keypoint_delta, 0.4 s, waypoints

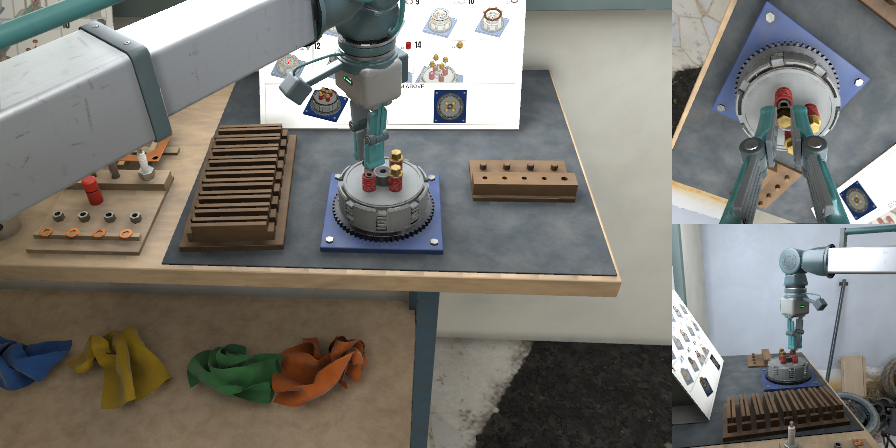R 17 464 657, 0 100 0, -51 0 86, 11. Base. Camera 581, -3 66 75, 100 5 0

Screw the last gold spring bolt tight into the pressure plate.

R500510500494500509506500491 B500500500
